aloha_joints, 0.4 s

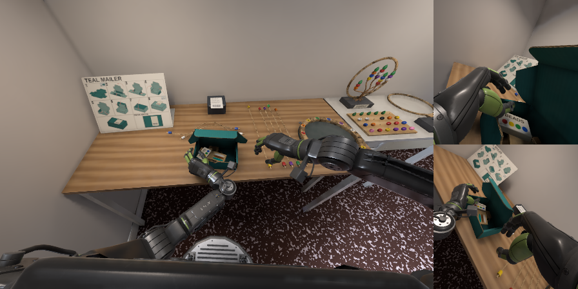R joints 56 71 -66 134 53 -44 30, 410 -158 985, 19 17 -97, 73 63 25, 31, tips 15 24 124, 24 70 125, 6 70 125, -10 40 66, -21 39 60. L joints 13 -4 -47 74 -87 -97 152, 497 112 881, 92 29 -25, 15 -88 -46, 26, tips 16 -27 124, 23 -68 125, 6 -67 125, -10 -41 64, -22 -39 58. Torso joints 452. Base. Head 2 50. Camera 99 0 1417, 64 2 -77, 4 -100 0
[0.233, -0.073, -0.828, 1.299, -1.518, -1.689, 2.651, 0.27, 0.016, -0.027, 0.124, 0.023, -0.068, 0.125, 0.006, -0.067, 0.125, -0.010, -0.041, 0.064, -0.022, -0.039, 0.058, 0.970, 1.233, -1.156, 2.340, 0.919, -0.761, 0.527, 0.33, 0.015, 0.024, 0.124, 0.024, 0.070, 0.125, 0.006, 0.070, 0.125, -0.010, 0.040, 0.066, -0.021, 0.039, 0.060, 0.452, 0.000, 0.000, 0.000, 0.036, 0.874]

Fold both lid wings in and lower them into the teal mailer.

[0.199, -0.023, -0.881, 1.395, -1.505, -1.739, 2.618, 0.32, 0.015, -0.024, 0.124, 0.023, -0.070, 0.125, 0.007, -0.070, 0.126, -0.010, -0.040, 0.067, -0.021, -0.039, 0.058, 0.968, 1.234, -1.156, 2.341, 0.916, -0.761, 0.528, 0.32, 0.015, 0.023, 0.124, 0.024, 0.070, 0.125, 0.006, 0.070, 0.125, -0.010, 0.040, 0.067, -0.021, 0.039, 0.060, 0.453, 0.000, 0.000, 0.000, 0.035, 0.874]
